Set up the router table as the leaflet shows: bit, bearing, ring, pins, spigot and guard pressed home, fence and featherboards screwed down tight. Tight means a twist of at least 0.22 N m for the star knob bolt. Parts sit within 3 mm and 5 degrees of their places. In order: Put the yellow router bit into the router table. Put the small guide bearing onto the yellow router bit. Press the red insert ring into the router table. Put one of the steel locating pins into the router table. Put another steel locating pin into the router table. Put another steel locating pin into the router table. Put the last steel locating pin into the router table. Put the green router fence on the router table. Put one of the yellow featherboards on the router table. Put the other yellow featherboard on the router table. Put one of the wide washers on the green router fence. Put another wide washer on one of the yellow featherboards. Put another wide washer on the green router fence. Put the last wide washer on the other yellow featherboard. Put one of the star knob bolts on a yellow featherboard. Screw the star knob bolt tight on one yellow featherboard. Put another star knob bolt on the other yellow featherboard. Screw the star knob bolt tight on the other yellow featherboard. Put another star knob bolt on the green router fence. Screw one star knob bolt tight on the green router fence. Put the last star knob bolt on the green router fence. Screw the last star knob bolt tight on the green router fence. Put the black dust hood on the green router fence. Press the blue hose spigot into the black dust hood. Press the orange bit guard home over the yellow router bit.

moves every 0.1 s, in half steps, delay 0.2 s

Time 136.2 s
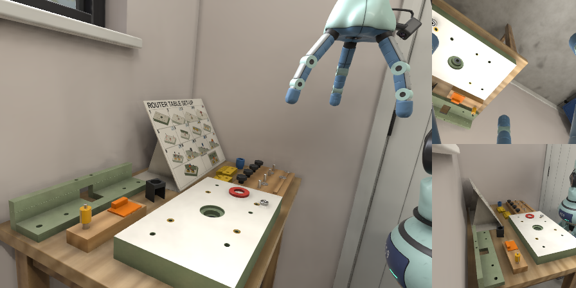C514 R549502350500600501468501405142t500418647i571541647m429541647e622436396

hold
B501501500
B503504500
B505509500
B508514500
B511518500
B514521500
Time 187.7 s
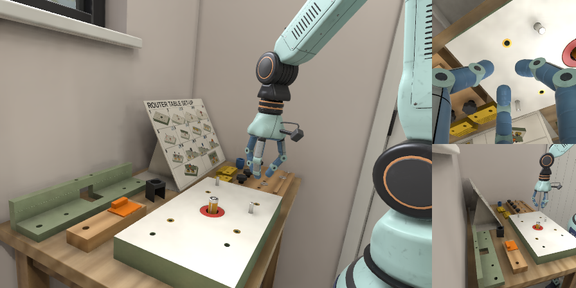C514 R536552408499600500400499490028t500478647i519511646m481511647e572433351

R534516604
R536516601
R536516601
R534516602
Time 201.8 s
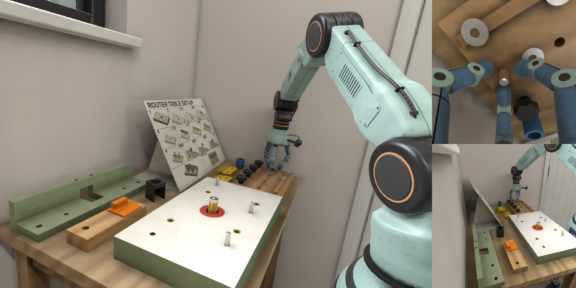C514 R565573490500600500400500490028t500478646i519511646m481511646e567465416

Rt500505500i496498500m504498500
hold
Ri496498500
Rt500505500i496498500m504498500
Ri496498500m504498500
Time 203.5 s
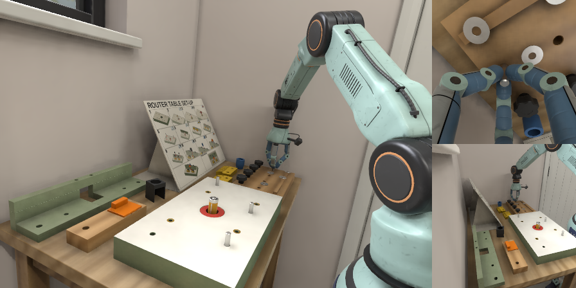C514 R565571490500600500400500490004t500490646i509505646m491505646e567464415

R457460433
R446478420t500514492i482490488m516491488
R441488414i482490489
R441492412t500516491i480488487m519489487
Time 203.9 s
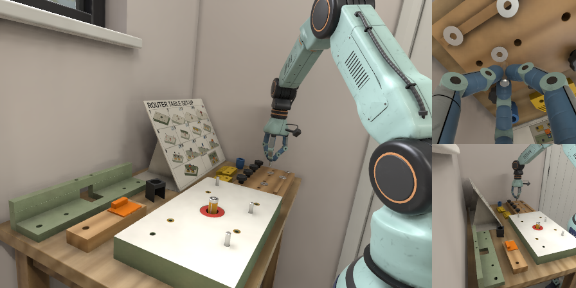C514 R558562478500600500400500490004t500490646i509505646m491505646e565456405

R443494412t500517490i478487485m521488485
R443494412t500518489i477486483m522488484
R441494412
R441494412
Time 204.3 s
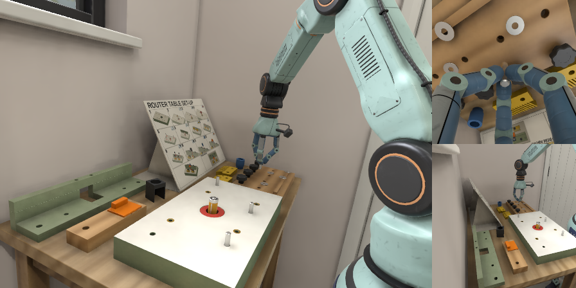C514 R545560459500600501400500490004t500491646i509505646m491505646e560447391

R441496412
R441496412
R441494412
R443494414
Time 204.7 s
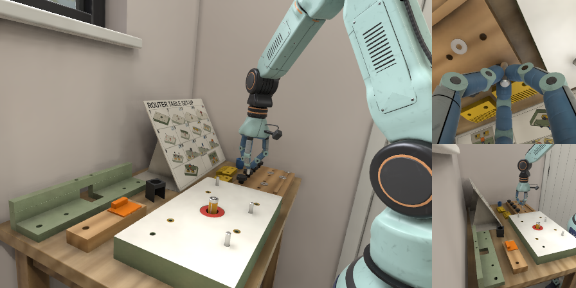C514 R532559440500600501400500490004t500491646i509505646m491505646e558442378

R443494414
R441496412
R441496412
R441494412
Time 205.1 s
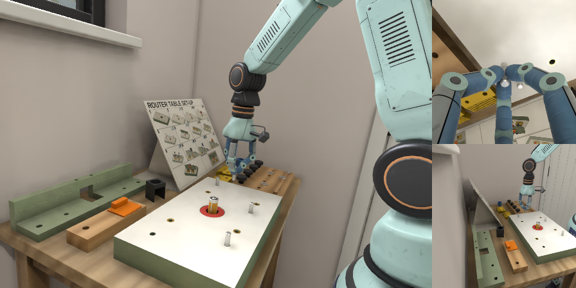C514 R519558420500600501400500490004t500491646i509505646m491505646e559439368

R441494410
R441494410
R441496412
R439496413
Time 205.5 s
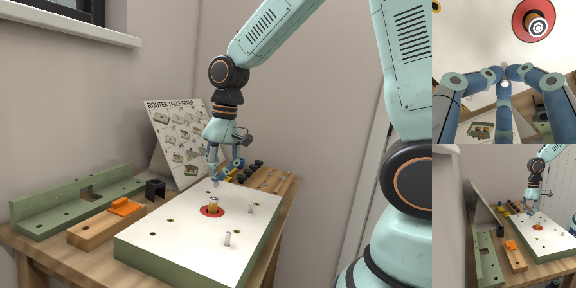C514 R506557401500600501400500490004t500491646i509505646m491505646e559438361

R439496413
R439494411498500500500
R441498412
R441502414
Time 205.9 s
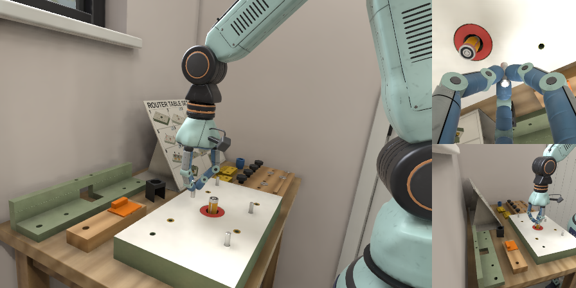C514 R493556381500600501400500490004t500491646i509505646m491505646e557438358

R446512422
R455522433
R471528458
R487526483
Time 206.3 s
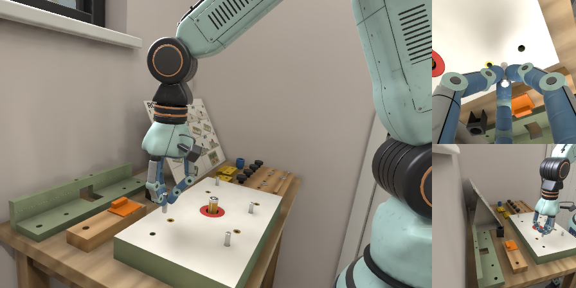C514 R481557364501600501400501490004t500491646i509505646m491505646e550440356

R496516496t500515491i480488486m519490487
Rt500512493i484490490m516492490
hold
hold
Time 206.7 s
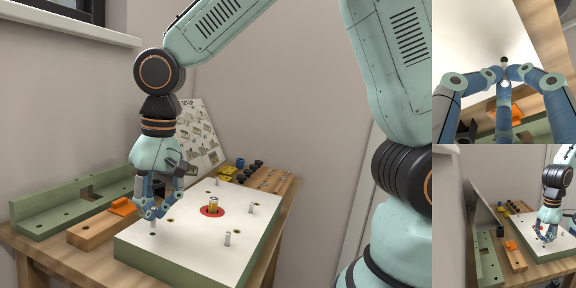C514 R478561360500600501400500490004t500491646i509505646m491505646e544443355

R500504500
R500508500
R500510500
R500510502
R500510502
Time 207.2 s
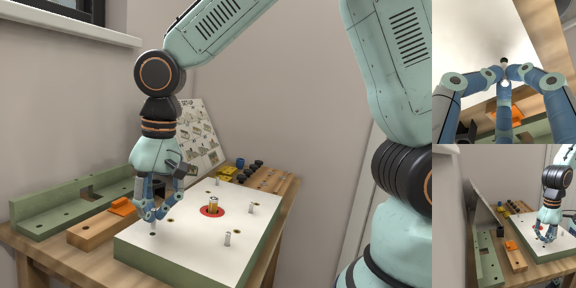C514 R478562360500600501400500490004t500491646i509505646m491505646e544443355

R500510500
R500508500
R500506500
R500506500
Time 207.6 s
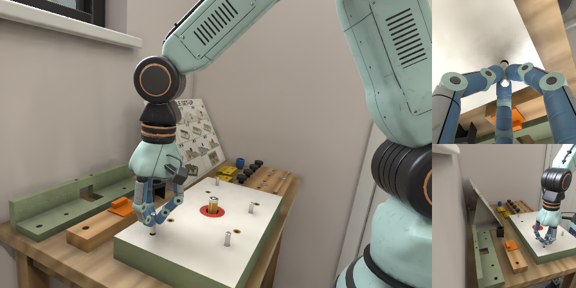C514 R478565360500600501400500490004t500491646i509505646m491505646e543444355

R500508500
R500508500
R500508502
R500510502t501514492i481488487m518490488
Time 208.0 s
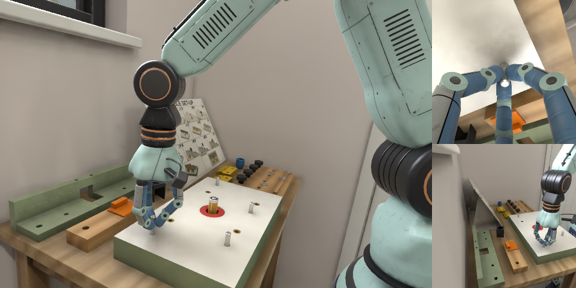C514 R478566360500600501400500490004t500491646i509505646m491505646e542444355

R500512500t501516491i479487485m520489486
R500514500t501518489i477486483m522488484
R502512500
R502514502
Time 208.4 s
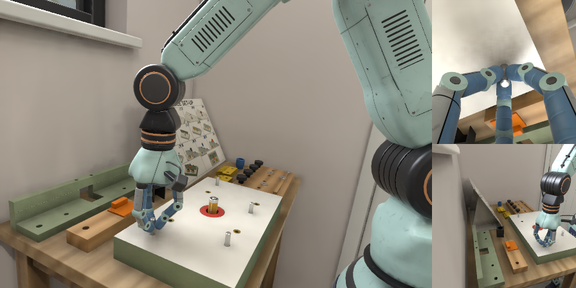C514 R478568360500600500400500490004t500491646i509505646m491505646e541445355

R500516502t501517490
R500518500
R500516500
R500518500
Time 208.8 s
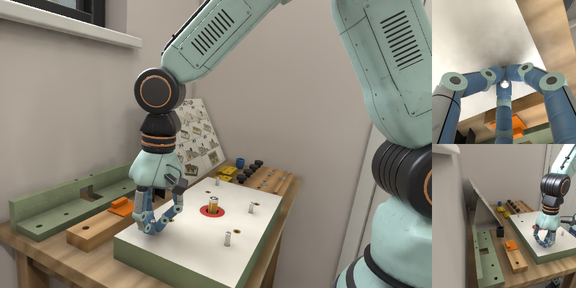C514 R478569360500600500400500490003t500491645i509505646m491505645e540445356

R500520500
R500522500
R500500500
hold
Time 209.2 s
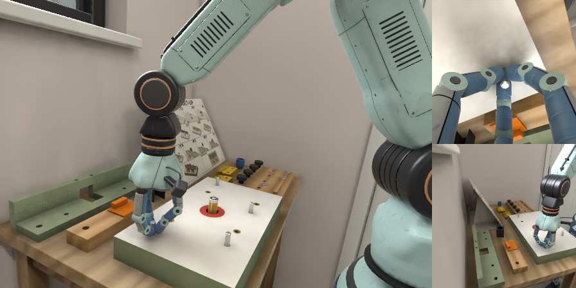C514 R478570360500600500400500490003t500491645i509505645m491505645e539446356

hold
hold
hold
hold
Rt500494499i505503500m495503500
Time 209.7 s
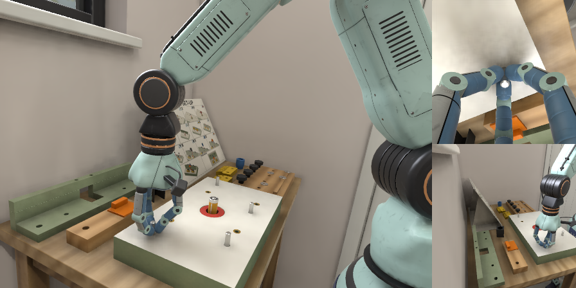C514 R478569360500600500400500490003t500491646i509505646m491505645e540446355

Rt500492500
Rt500483505m491505503
Rt500483505i505503499m488507504
R502500500t500482504i505503499m488507504
Rt500482503i506504500m489507503
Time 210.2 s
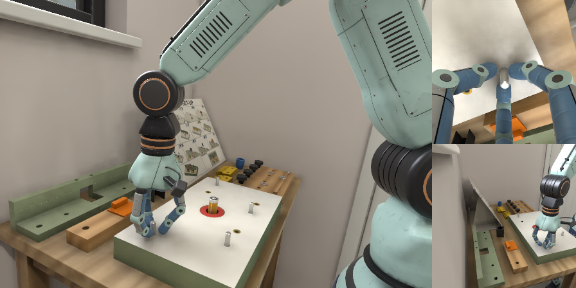C514 R478570360500600501400500490019t500480648i513507646m485508647e540446356

Rt500482502i506504501m490506502
Rt500482502m489506502
Rt500482501m489507502
Rt500482500i501501501m488507502
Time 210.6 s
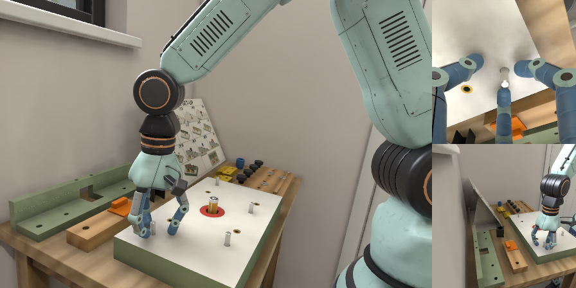C514 R478569360500600501400500490044t500463650i520511645m474515650e540445355

Rt500482499m488507501
Rt500483497m488507501
R498504502t500488497m487507501
R498500502t500492497m487506501
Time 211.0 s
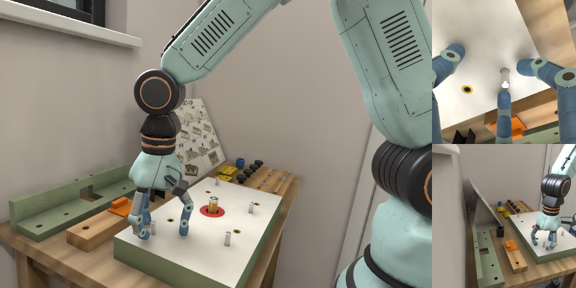C514 R478569360500600501400500490064t500441651i521512646m468518650e540445355

R500490502t500497498m488506500
R498464502498498500500t500500499m490505499
R491442507498492500500t500500499m493504498
R464448531500472500500m494504498
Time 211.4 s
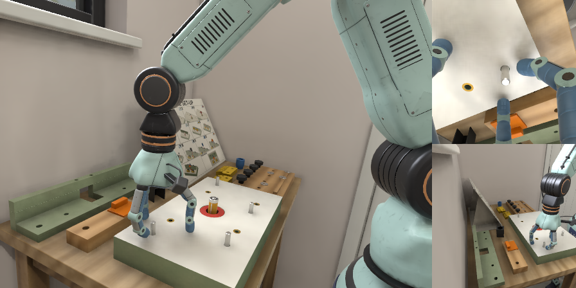C514 R478567360500600501400500490080t500432647i521512646m455525651e541445355

R436466555500450500500t500499500m494504498
R421488566500432498500m493505497
R417502571502420500500m493505497
R417510571502414502500
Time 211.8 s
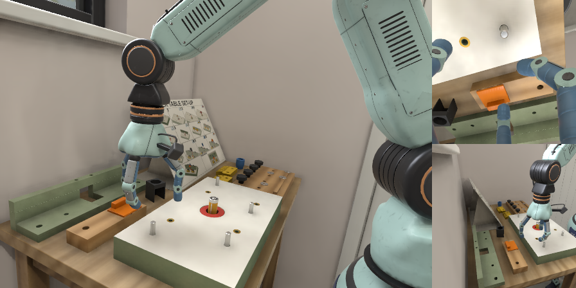C514 R468557368500600500407500464086t500432647i521512646m448530649e541445357

R417510571502410502500m497502499
R417512571502408502500
R417512571500412502500
R417512571500422502500
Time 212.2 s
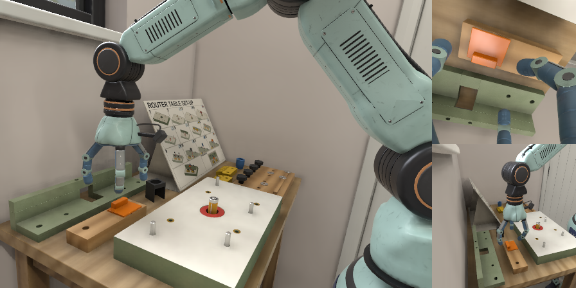C514 R450559384500600500449500414091t500431647i521512646m442534646e527456363

R419512569502432502500
R430510558502454502500
R442508549502474502500
R459508535500488502500
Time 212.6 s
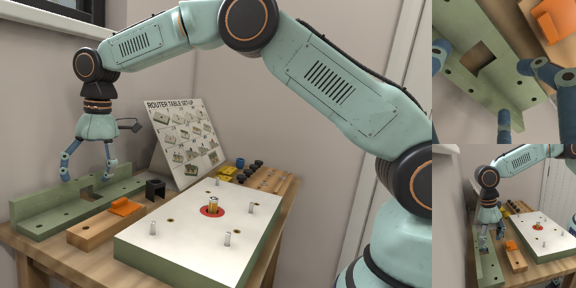C514 R433561399501600500502500400091t500431647i521512646m442534646e513474371

R474506522
R487502511
hold
hold
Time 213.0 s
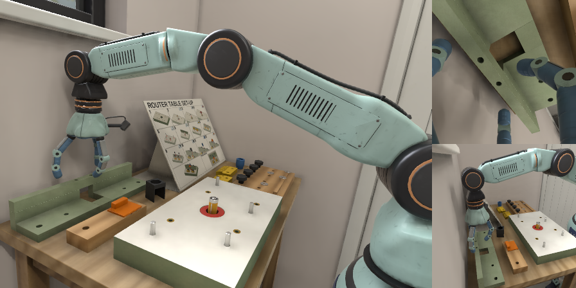C514 R425563406501600499510499401091t500431647i521512646m442534646e506490376

hold
R494512504t500502499
R491524507
R492536505t500501500
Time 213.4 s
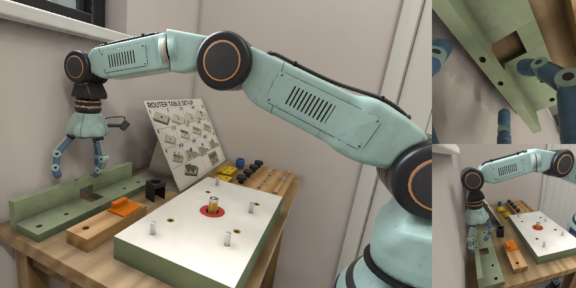C514 R425563406500600500510500401091t500431647i521512646m442534646e506490377

R494540502
R498534502
R500522502
R500510500
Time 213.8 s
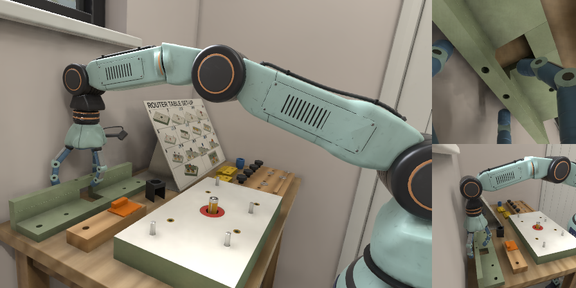C514 R423571407500600500510500401090t500433647i521512646m442534646e504496377

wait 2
R500500500
Rt500512500i491495500m509494500
Rt500532500i484491493m520488501
Rt500529500i482490491m520488501
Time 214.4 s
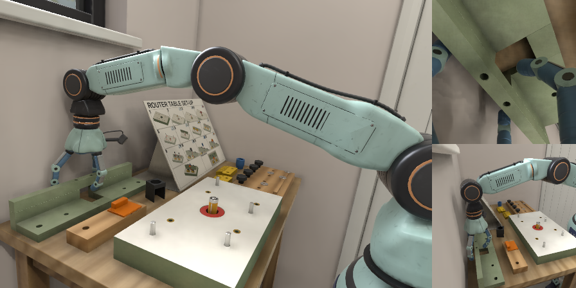C514 R423573408500600500510500401090t500433647i521512646m442534646e503497378

Ri483490489m518490500
Rt500517497i484491487m512493499
Rt500520495i485490487m515493498
Rt500524493m519492496
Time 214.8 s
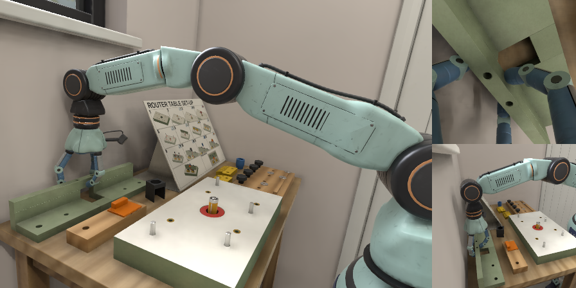C514 R423573408500600500510500401047t500458648i507505641m461522647e503497378

Rt500525492m521494495
Rt500522492m522496494
Rt500517493m519501494
Rt500510496m516507496
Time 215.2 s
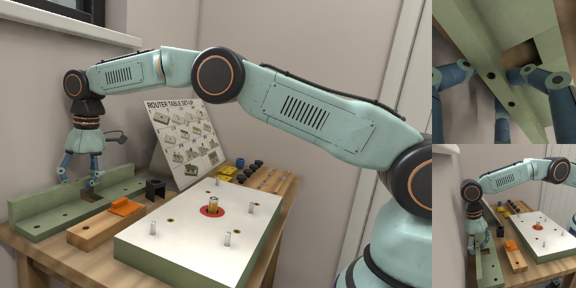C514 R423573408500600500511500401035t500468646i508507641m470514646e503497378

hold
hold
R502492500
R500484500
R500476500
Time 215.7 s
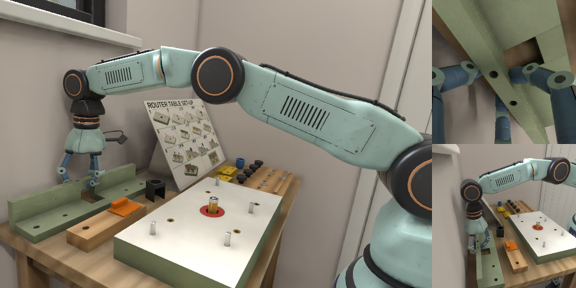C514 R423573408500600500510500401031t500472645i510508642m473513646e503497378

R500474500
R500468500
R500458500
R502462500
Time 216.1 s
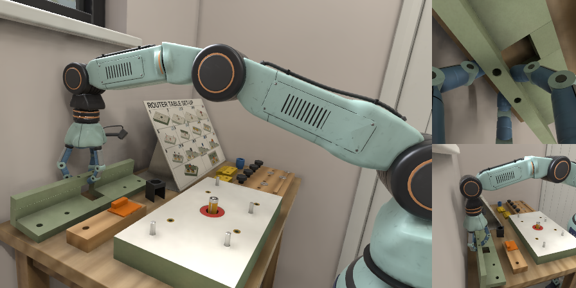C514 R423568408500600500510500401032t500472645i512509643m475515645e504496377

R502474500500500500500
R502486500
hold
hold
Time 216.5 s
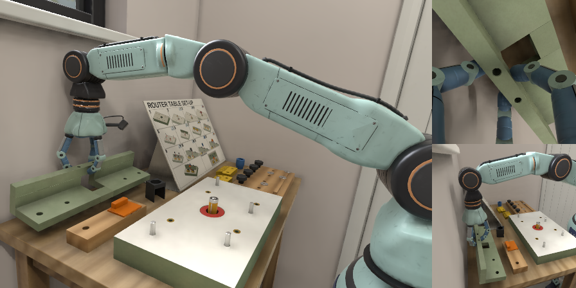C514 R423562408500600500510500401032t500472645i512509643m475515645e504494377

R506484496
R513470491
R527452484
R540444479
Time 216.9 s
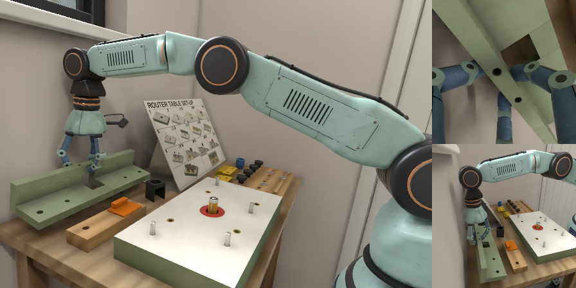C514 R424560407500600500510500401032t500472645i513509643m475515645e505492377

R554446474500506498500
R564456469500516498500
R566464471498536496500
R560474477496554496500
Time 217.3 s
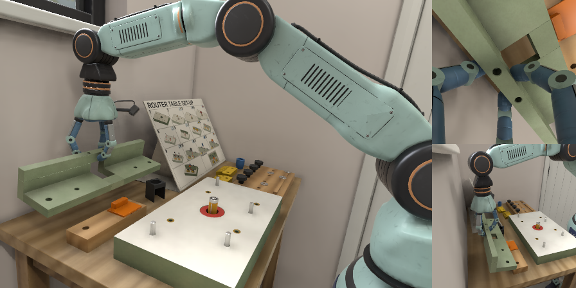C514 R433550402500600500507500400032t500472644i513509643m475516645e513476373

R553482484496560496500
R549486488496562494500
R545490490496562494500
R543492491496562496500
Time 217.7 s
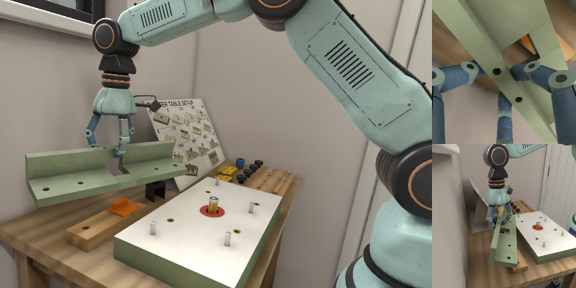C514 R446546397501600498467499405032t500472644i513509644m475516645e524461370

R542494493496562498500
R540494493496560498500
R540494493494560498500
R540496495494562498500
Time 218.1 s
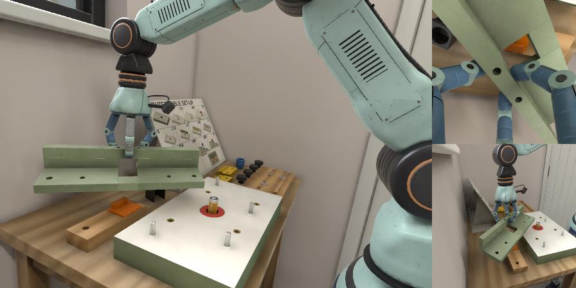C514 R456545395501600496428497431032t500472644i513509644m475516645e531454368

R540496497496562498500
R538496495496562500500
R538496493496560500500
R538496495496560500500
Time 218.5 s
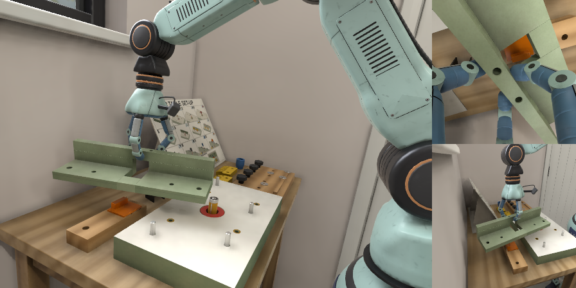C514 R464545394498600493404496472032t500472644i513509644m475516645e538449367

R538496495496562502500
R538496495496562502500
R540494495496560502500
R540496495496560502500
